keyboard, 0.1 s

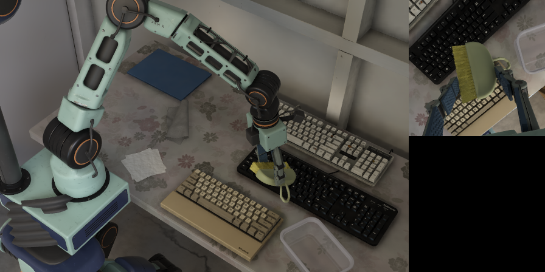R 177 1181 1054, 15 99 3, 44 -4 -90, 74. Base. Camera 1332, 0 71 70, 100 0 0

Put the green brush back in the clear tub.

> d10 s24 q1 j2 x3
